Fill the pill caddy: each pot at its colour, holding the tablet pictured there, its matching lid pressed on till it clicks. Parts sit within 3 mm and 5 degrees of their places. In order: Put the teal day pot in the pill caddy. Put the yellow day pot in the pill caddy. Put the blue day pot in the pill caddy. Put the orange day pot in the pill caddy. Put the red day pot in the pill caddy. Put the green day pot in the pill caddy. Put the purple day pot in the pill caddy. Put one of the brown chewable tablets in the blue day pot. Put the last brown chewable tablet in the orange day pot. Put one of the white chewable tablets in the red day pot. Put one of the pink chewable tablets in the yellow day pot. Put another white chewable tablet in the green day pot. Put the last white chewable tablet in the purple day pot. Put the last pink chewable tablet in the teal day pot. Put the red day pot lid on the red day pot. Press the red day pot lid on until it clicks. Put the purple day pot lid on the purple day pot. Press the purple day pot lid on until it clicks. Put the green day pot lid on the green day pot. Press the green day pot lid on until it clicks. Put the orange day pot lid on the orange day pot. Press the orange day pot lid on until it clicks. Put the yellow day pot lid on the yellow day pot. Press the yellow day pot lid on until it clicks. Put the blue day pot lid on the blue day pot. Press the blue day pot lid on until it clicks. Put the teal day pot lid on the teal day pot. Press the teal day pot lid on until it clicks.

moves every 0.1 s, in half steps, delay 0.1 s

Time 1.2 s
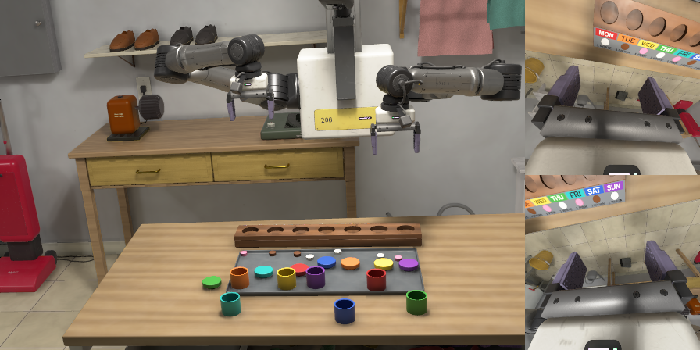C519 R485609687500600500401500512094e428578744 L576632662500600500401500512094e652599690

hold
B500500498
B500499492
B500498484
B500498475
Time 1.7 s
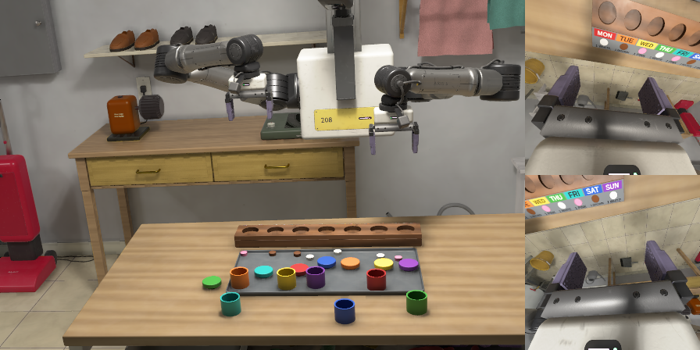C519 R483609689500600500401500513094e427578745 L574632662500600500401500513094e651599689

B500497467
B500496460
B500495454
B501495447
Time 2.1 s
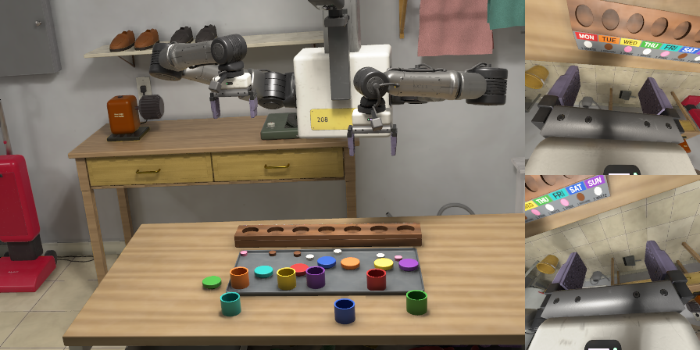C519 R471609697500600500403500524094e422578758 L559632661500600500403500524094e639599681

B501494441
B501493435
B502492430
B502492426
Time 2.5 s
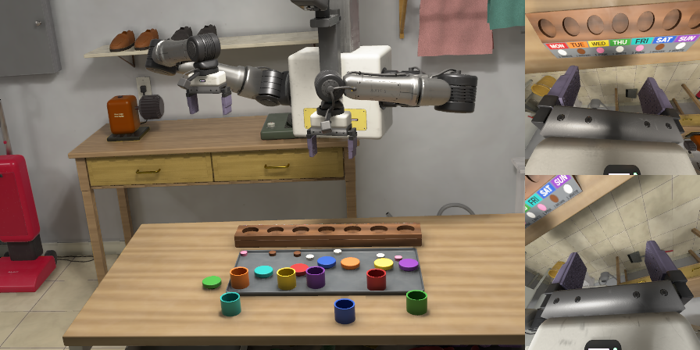C519 R452609715500600500409500541094e415578783 L532632664500600500409500541094e616599669

B503492422
B504492420
B504491418
B505491417
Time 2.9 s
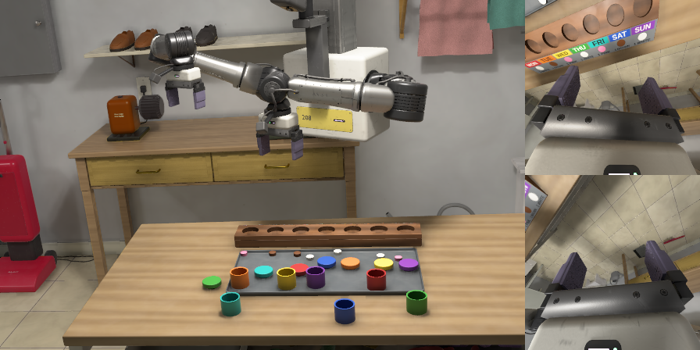C519 R433609742500600500421500561094e413578816 L498632674500600500421500561094e582599659

B505492416
B505492417
B506493419
B507494421
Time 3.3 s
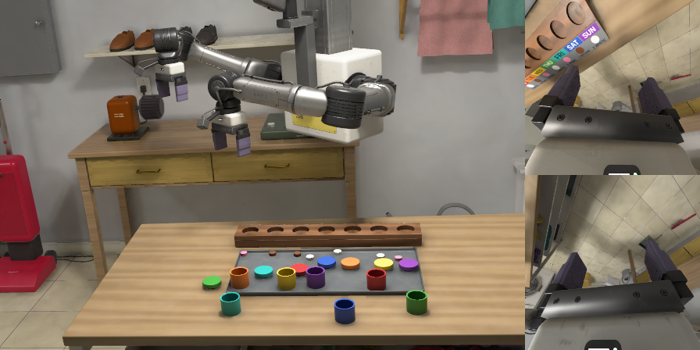C519 R420609774500600500439500579094e419578851 L466632692500600500439500579094e543599657

B507494424
B506494427
B506495431
B506497437
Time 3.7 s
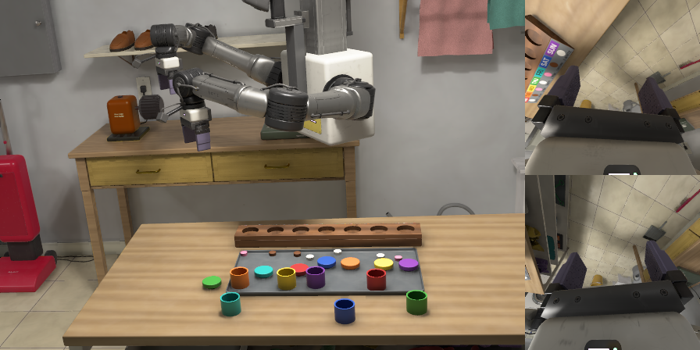C519 R415609804500600500458500591094e431578880 L441632713500600500458500591094e508599662

B505498443
B504497450
B504498456
B504499463
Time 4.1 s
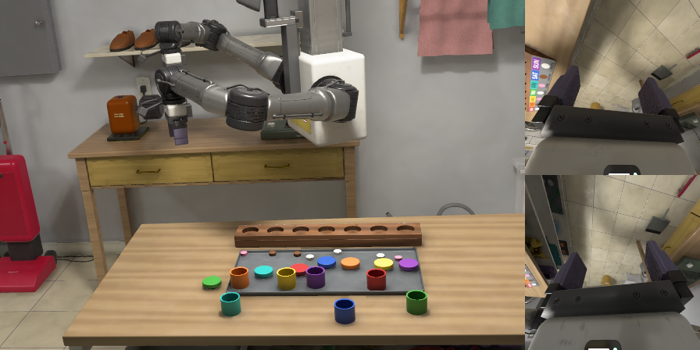C519 R416609826500600500474500596094e445578898 L426632732500600500474500596094e483599671

B502499471
B502499479
B501500487
B500500494
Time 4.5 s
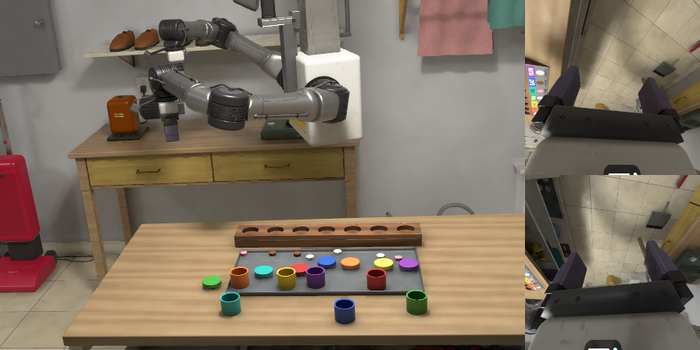C519 R418609836500600500482500598094e454578907 L421632742500600500482500598094e470599677

hold
hold
hold
hold
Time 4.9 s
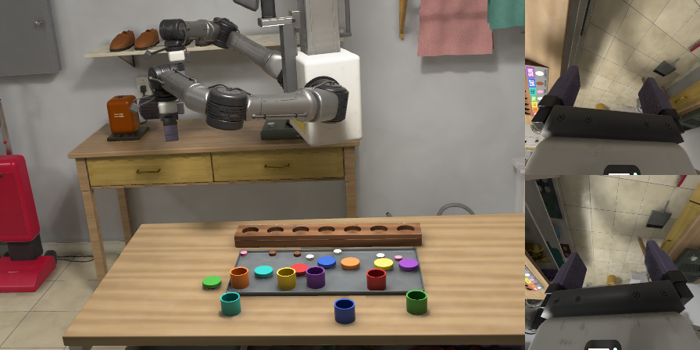C519 R418609837500600500482500598094e455578908 L420632742500600500482500598094e469599678

L503502490500496500461
L507506477498490502500
L513510453498484502500
L520514432498480502500
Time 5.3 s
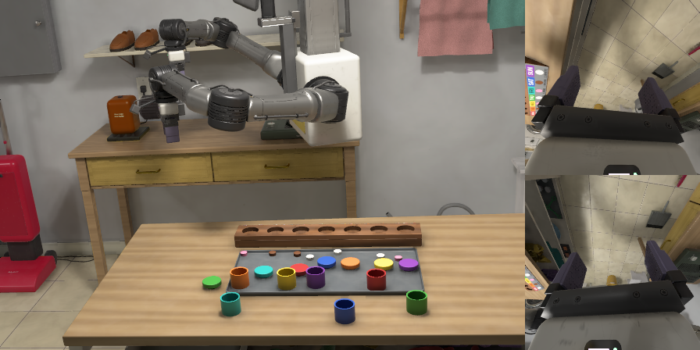C519 R418609837500600500482500598094e455578908 L421633739499600499477501597094e470599676

L524518412498480502500
L529522403498480502500
L530524397496478502500e574512438
L530522395496478502500
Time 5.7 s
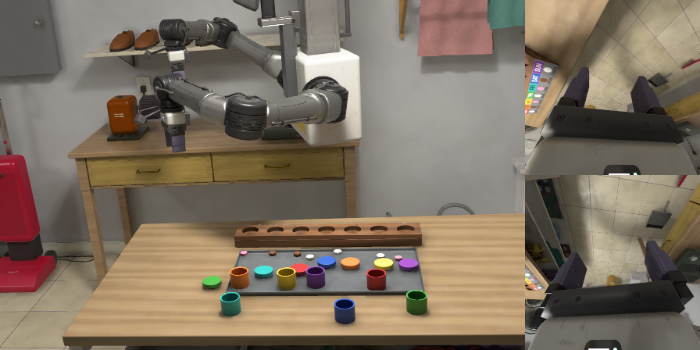C519 R418609836500600500482500598094e455578908 L427637719498600497463502593063e482602664

L531520393498480504500
L531524393498480504500
L530524395498478502500
L530522395496478502500
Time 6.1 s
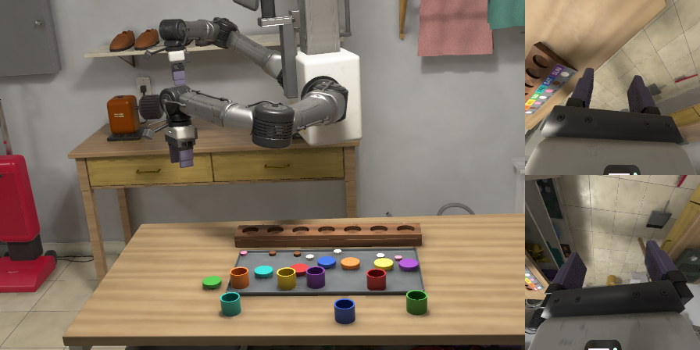C519 R418609836500600500482500598094e455578908 L433642696496600495448502586055e499606652

L530522395496480502500
L532522395498480502500e571510476
L532522395498478504500e571504480
L531522393496478504500
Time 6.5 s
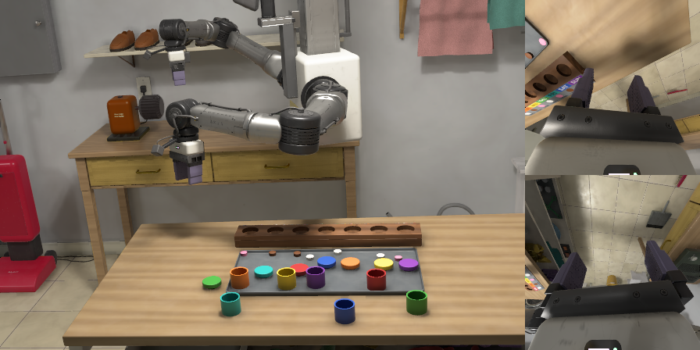C519 R418609837500600500482500598094e455578908 L440647673496600493435503576055e515609646

L531522393496480502500
L530522395498480502500
L530522395498480504500
L530522395496478504500
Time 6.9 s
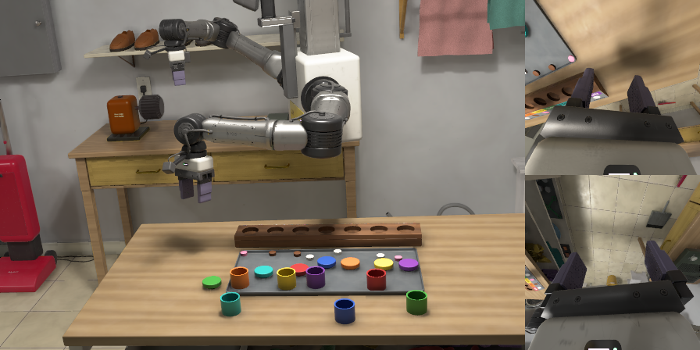C519 R418609837500600500482500598094e455578908 L446652650495599490424503565055e528612643

L532522395496478502500
L530522395496480502500
L530522395496480502500
L530522395498478504500
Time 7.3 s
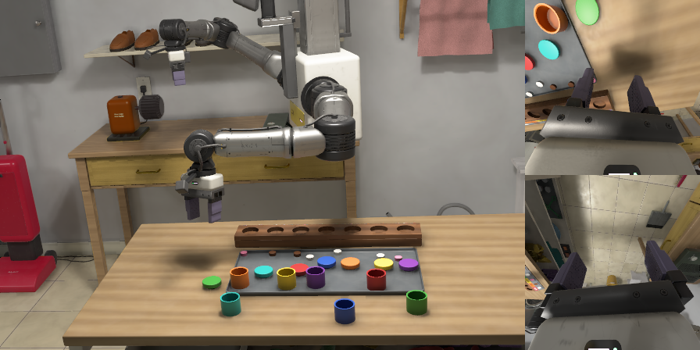C519 R418609837500600500482500598094e455578908 L453657627496599487415503552055e536614642

L532522395498478504500
L533522393496480504500
L531522393496480502500
L528522395496478502500e482498500
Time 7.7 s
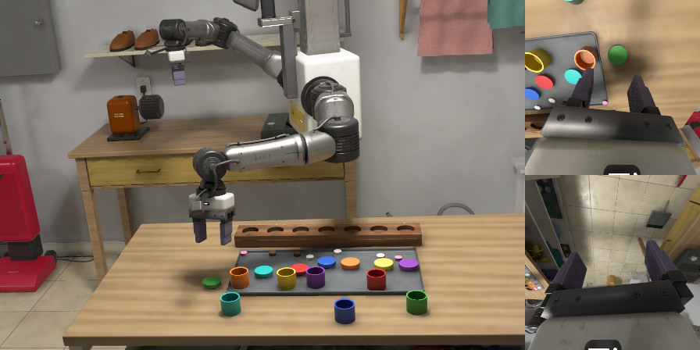C519 R418609836500600500482500598094e455578908 L460662604496599484408502538055e538615642

L528526397496478504500e472500499
L526528400496480504500e461504504
L524536416498480504500
L518538436498480504500
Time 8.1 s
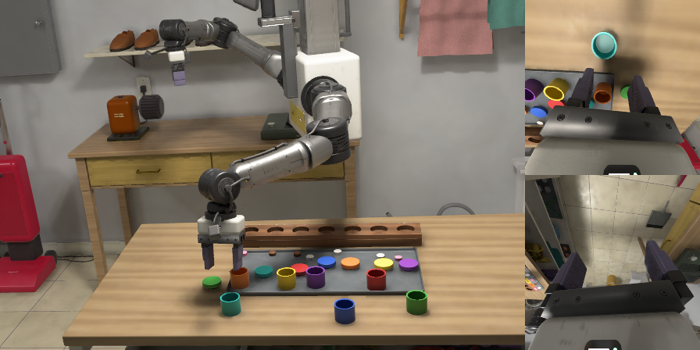C519 R418609836500600500482500598094e455578908 L466668582497598482403501523055e532615642

L509534461496484502500
L502526484496488502500
L498514496
L498504500500498500500
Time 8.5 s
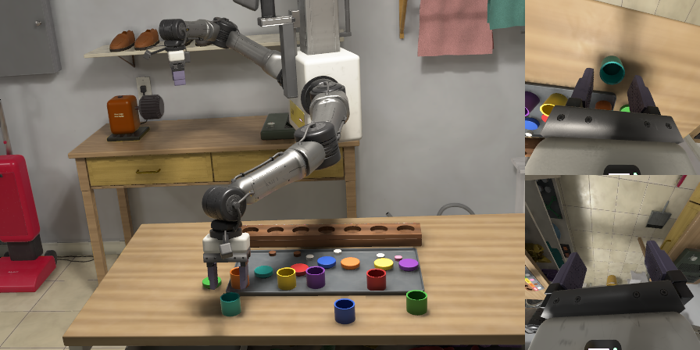C519 R418609837500600500482500598094e455578908 L468674574497598479401500512055e525618643

hold
hold
hold
hold
L500512500
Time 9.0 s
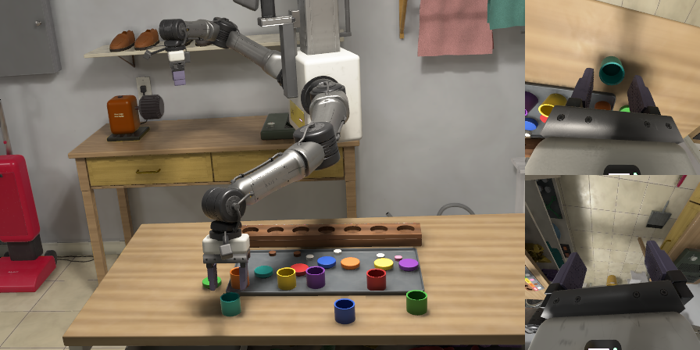C519 R418609836500600500482500598094e455578908 L468674574497598480401500512055e525618643

L500526498500500500494
L500534498
L500532500
L500524500
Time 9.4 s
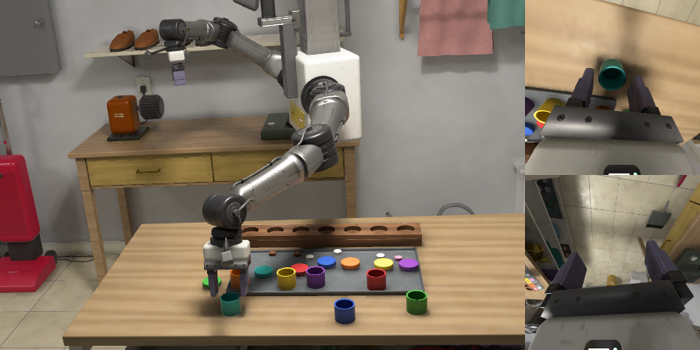C519 R418609837500600500482500598094e455578908 L468679574497598480401500512055e523620644

L500516500500500500494
L500508500
hold
hold
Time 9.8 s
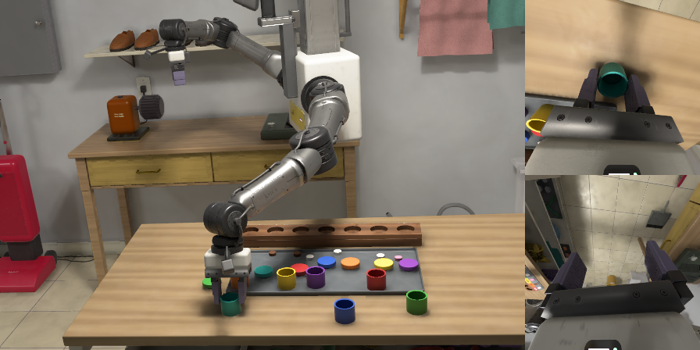C519 R418609836500600500482500598094e455578908 L468683574498598480401500512043e522622644

L500500500500500500494
hold
hold
hold
L500490500500500500494
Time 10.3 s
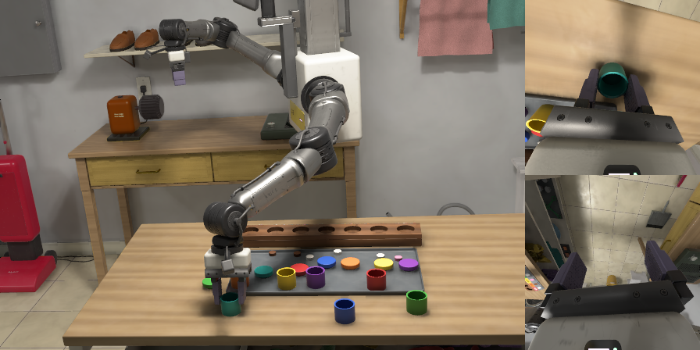C519 R418609836500600500482500598094e455578908 L468683574498598480401500512042e522622644

L502478504
L508462517
L518452532
L532452556
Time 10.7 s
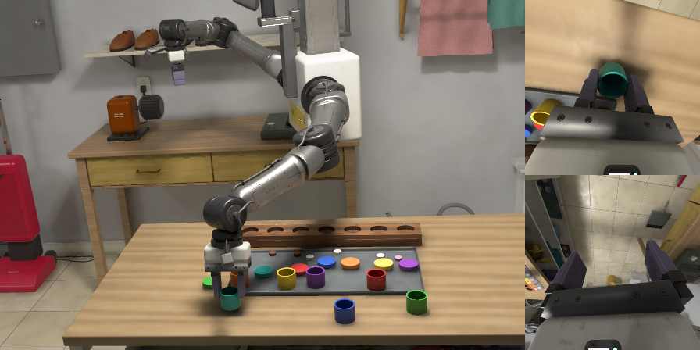C519 R418609837500600500482500598094e455578908 L469678576498598479401500512042e526620643

L541460579
L548472592
L549482596
L549490596e591496513
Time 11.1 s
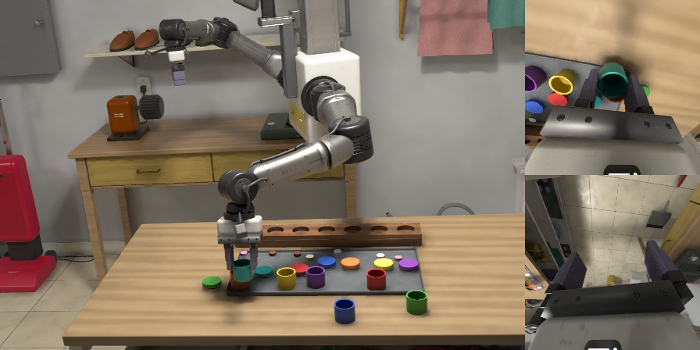C519 R418609836500600500482500598094e455578908 L477669591498598479401500512042e548615642

Re498504498 L549494596e583502516
L549498596
L549500598
L549500598
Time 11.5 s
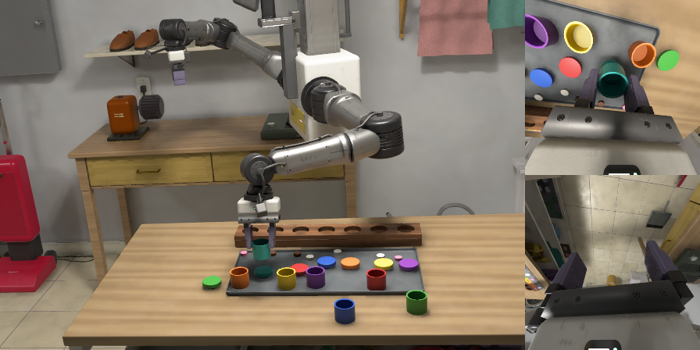C519 R418609836500600500482500598094e455578908 L488668612497598479401500512042e567615645

L549500596e564498523
L551500597e560502523
L551502599e555502527
L549504598e551498526
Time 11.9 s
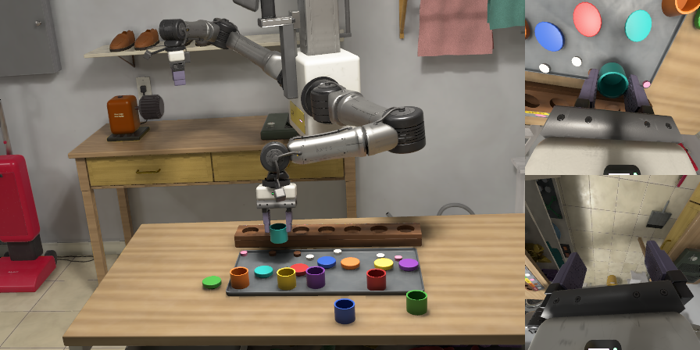C519 R418609836500600500482500598094e455578908 L499667632497598479401500512042e581614650

L548506592e545498525
L541510581e536496522
L533518566e526500515
L521522541e515498510
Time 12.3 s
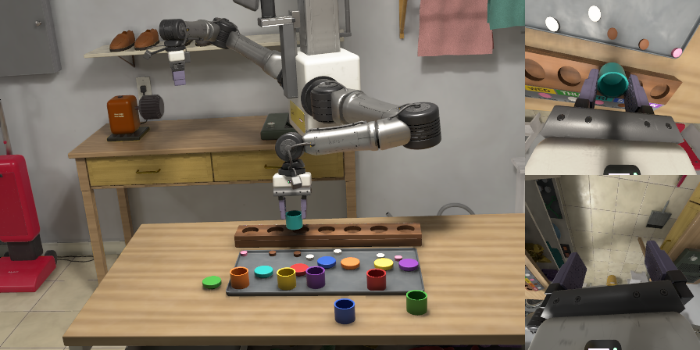C519 R418609837500600500482500598094e455578908 L509668652497598479401500512042e591614656

L510520519
hold
hold
L500500500
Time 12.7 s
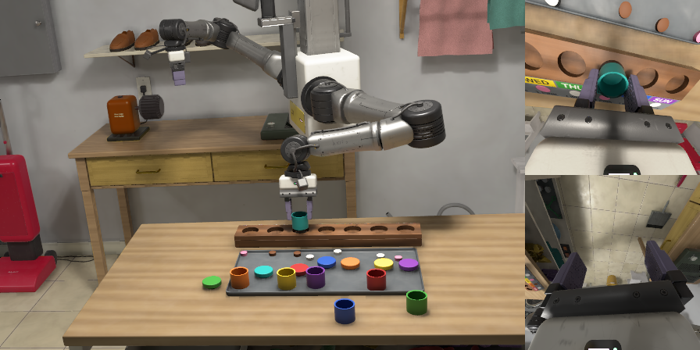C519 R418609836500600500482500598094e455578908 L512672658498598480401500512042e593614657

hold
L500502500
L500508500
L500514498
L502518498
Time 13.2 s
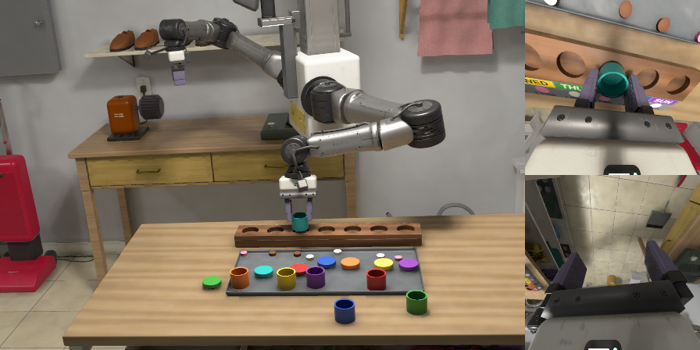C519 R418609836500600500482500598094e455578908 L512673658498598480401500512042e593614657

L500518500
L500514500
L500510500498500500510
L500506500498500500507
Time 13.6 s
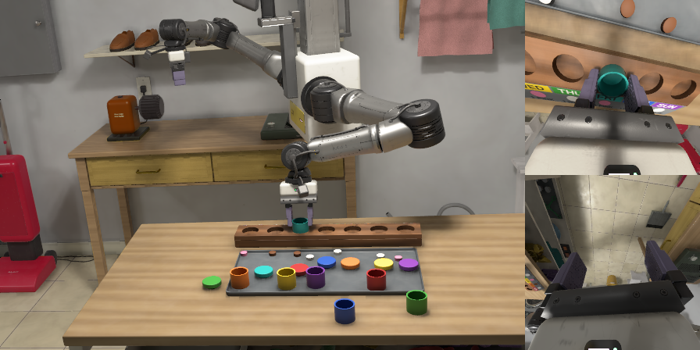C519 R418609836500600500482500598094e455578908 L512677658498598480401500512042e592613656

hold
hold
hold
hold
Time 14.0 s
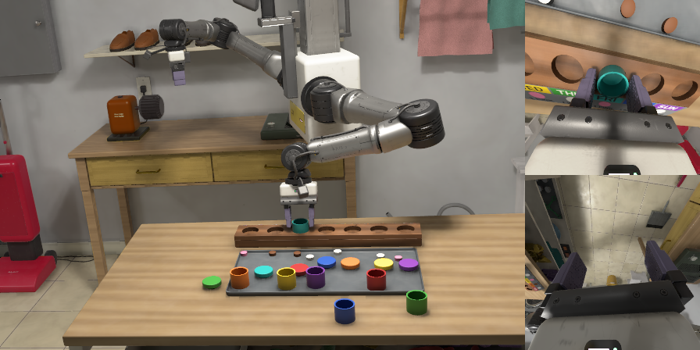C519 R418609836500600500482500598094e455578908 L512677658498598479401500512049e592613656

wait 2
L500490500
L500480500
L499474494502498500500
L498474486504498500506
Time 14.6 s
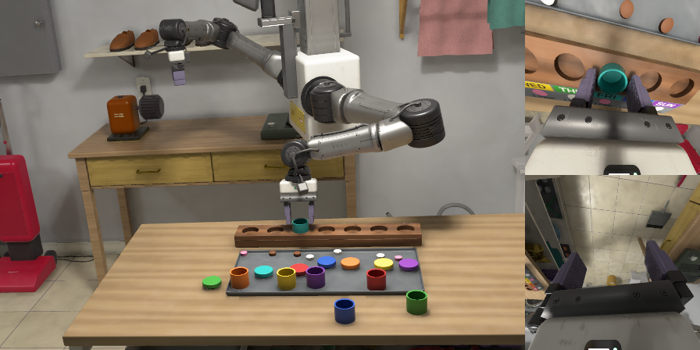C519 R418609836500600500482500598094e455578908 L512675658498598479401500512049e592613657

L492478465506500499500e502510498
L489486442508500499500
L485494420508500499500
L483498403508500499500
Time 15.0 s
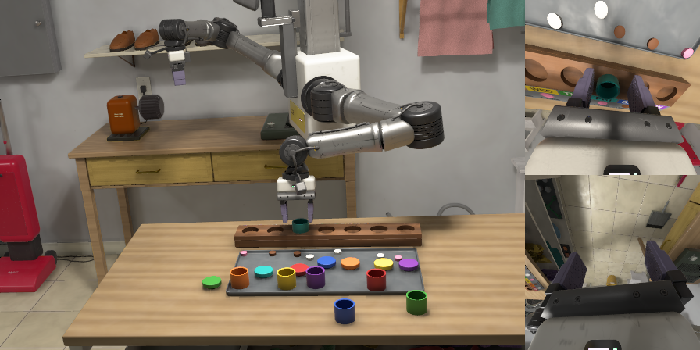C519 R418609837500600500482500598094e455578908 L510671648498599484401500511055e592614657

L482502397506500499500e470504480
L480504397506500501500e464508480
L480504399506500501500e458506477
L482504397506500499500e450502476
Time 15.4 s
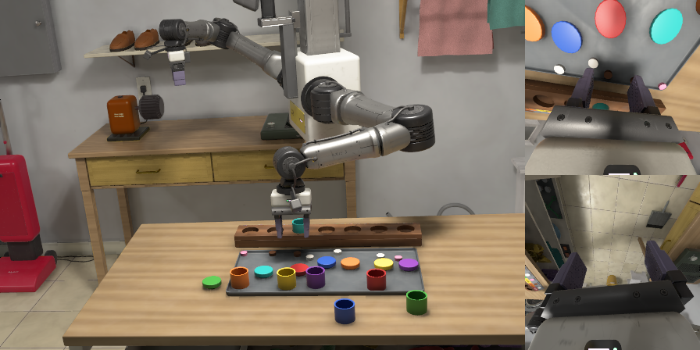C519 R418609837500600500482500598094e455578908 L506671626499599490401500511055e586615653

L482506397506500499500e445502473
L481508401508500499500e439502475
L484512416506500499500
L488516432506500499500
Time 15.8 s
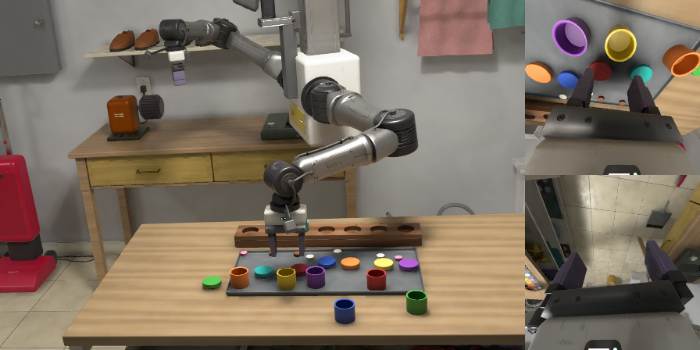C519 R418609836500600500482500598094e455579908 L502672605500600496401500511055e574615647

L493520457
L496518479502500500500
L499512494502500500500
hold
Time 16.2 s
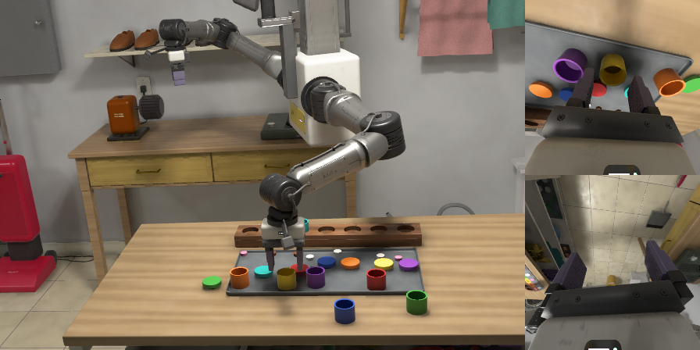C519 R418609836500600500482500598094e455578908 L500676597500600500401500511055e565615645

hold
hold
L502508500
L502518500500500500494
L500522500
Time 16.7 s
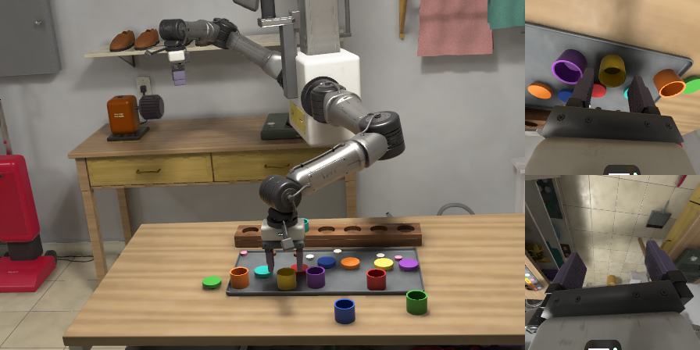C519 R418609836500600500482500598094e455578908 L500677597500600500401500511055e565615645

L500522500
L500518500
L500512500500500500494
hold
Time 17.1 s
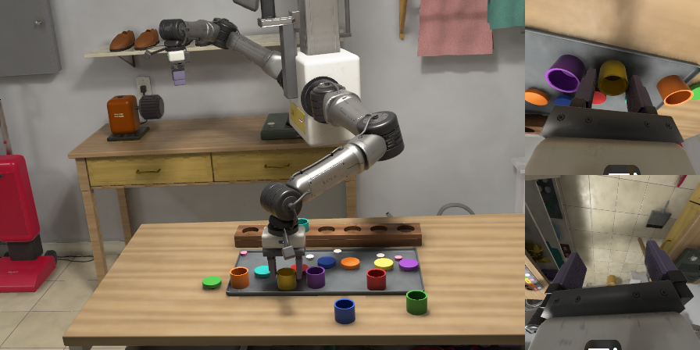C519 R418609836500600500482500598094e455578908 L500681597500600500401500511049e564616644

hold
L500500500500500500494
hold
L500500500500500500494
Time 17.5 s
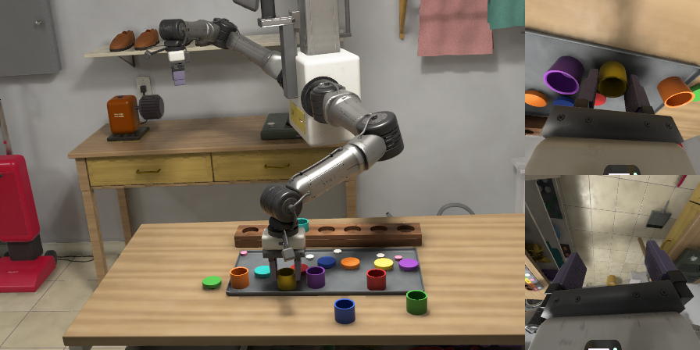C519 R418609836500600500482500598094e455578908 L500682597500600500401500511042e563616644

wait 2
L500490500
L502478502
L509466511
L519462524
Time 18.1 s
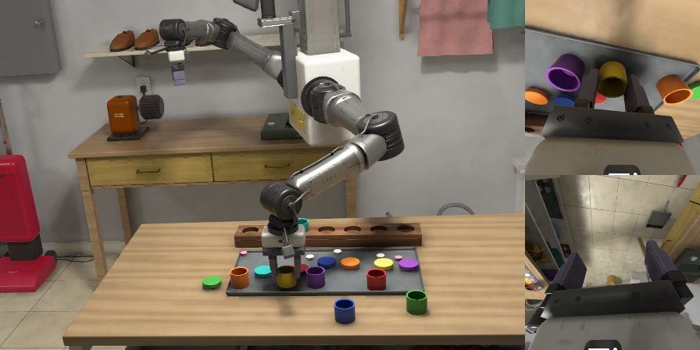C519 R418609837500600500482500598094e455578908 L500680597500600500401500511042e564615644

L539466547
L555472567e583500530
L565480580e590502537
L569488584e591498545
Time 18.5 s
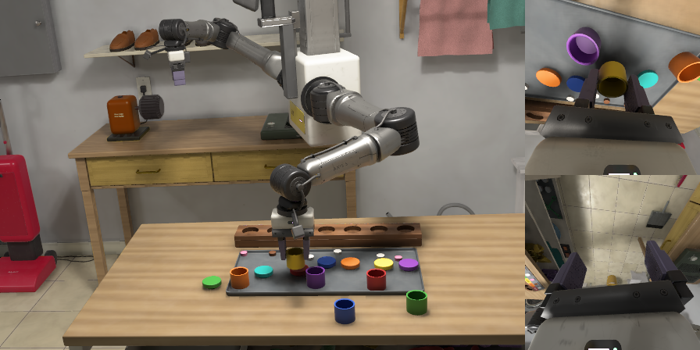C519 R418609836500600500482500598094e455579908 L508672606500600499401500511042e577615649

L570492587e587496550
L570494589e586498556
L570496589e583496562
L570496589e577496565
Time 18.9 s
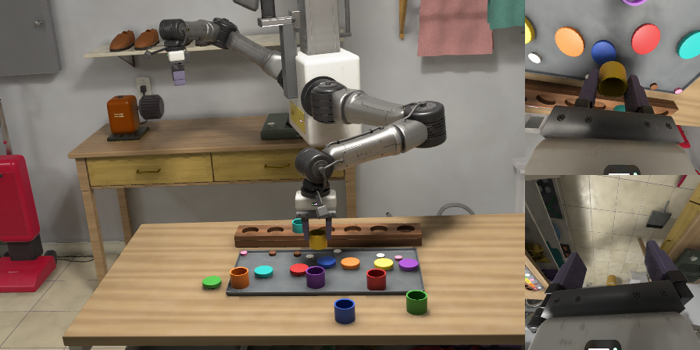C519 R418609836500600500482500598094e455578908 L523670624500600499401500511042e596614659

L570496587502500498500e576492571
L569498584e570492575
L562506576e556492569
L549512562e545494560
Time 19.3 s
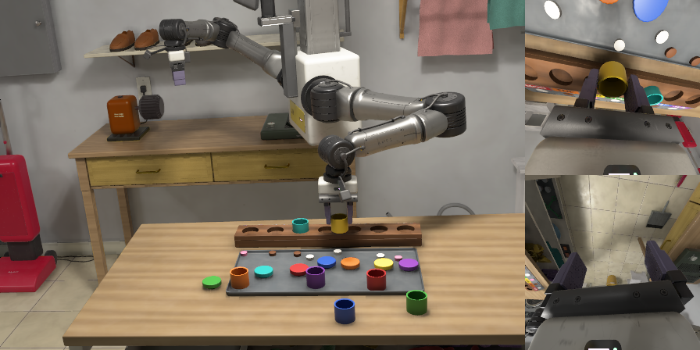C519 R418609836500600500482500598094e455578908 L538669643500600499401500511042e613613675

L532514540e531500542
L516516520
L505512507
hold
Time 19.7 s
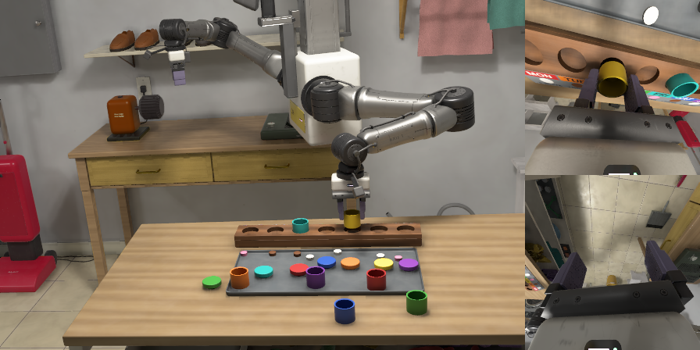C519 R418609837500600500482500598094e455578908 L545672652500600500401500511042e620613684

hold
hold
L500506500
L500514500
L500518500
